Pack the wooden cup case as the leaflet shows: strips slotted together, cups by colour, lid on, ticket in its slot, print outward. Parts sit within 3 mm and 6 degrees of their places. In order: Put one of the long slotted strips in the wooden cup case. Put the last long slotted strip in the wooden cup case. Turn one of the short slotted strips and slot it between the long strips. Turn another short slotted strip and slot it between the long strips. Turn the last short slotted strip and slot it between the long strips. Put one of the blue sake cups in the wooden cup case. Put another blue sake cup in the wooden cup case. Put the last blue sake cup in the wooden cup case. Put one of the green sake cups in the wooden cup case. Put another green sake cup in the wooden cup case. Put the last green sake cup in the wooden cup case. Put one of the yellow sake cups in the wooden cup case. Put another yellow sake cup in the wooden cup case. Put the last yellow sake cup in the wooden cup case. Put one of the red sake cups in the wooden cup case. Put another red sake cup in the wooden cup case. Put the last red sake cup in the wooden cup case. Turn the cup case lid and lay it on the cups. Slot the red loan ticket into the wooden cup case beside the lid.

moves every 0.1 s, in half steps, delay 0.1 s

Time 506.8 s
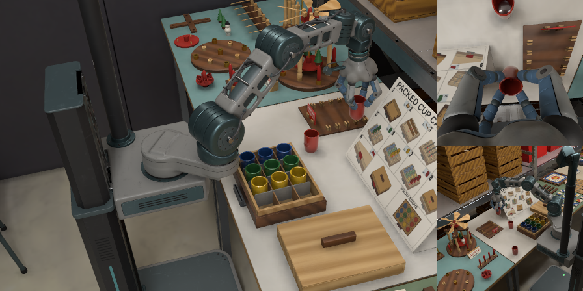C538 R588742598510600502559492580040t500471657i532500657m500531657r471500657e523665556

R416498427494496500500
R421498423494496500500
R427500418496496501500
R431500417496496501500
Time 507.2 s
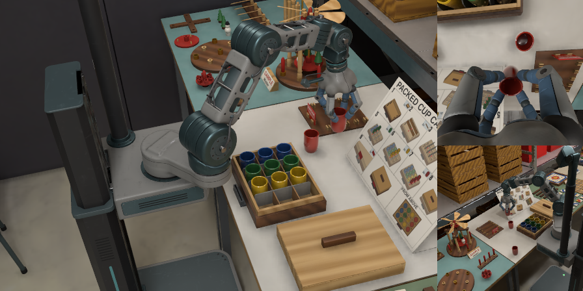C538 R571742582511599499556494582040t500471657i532500657m500531657r471500657e508655543

R431500414
R431498414497496503500
R433498413
R434500414500496503500
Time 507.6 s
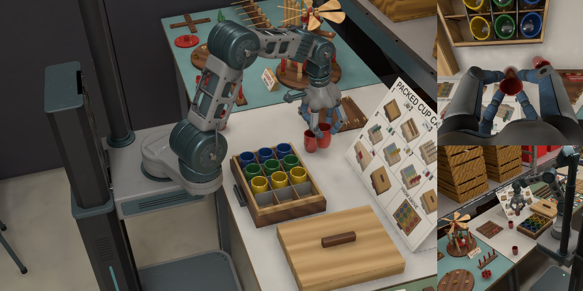C538 R557742564511599498554496584040t500471657i532500657m500531657r471500657e494649530

R434500414
R433498413498496501500
R434498414498496501500
R434500414
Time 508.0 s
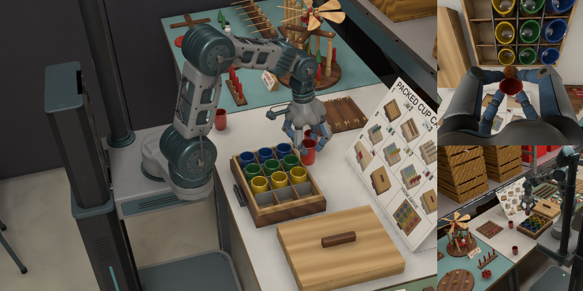C538 R541742543511599498552496585040t500471657i532500657m500531657r471500657e479644518

R434500417501498502500
R437502420
R450508435498498501500
R465512453
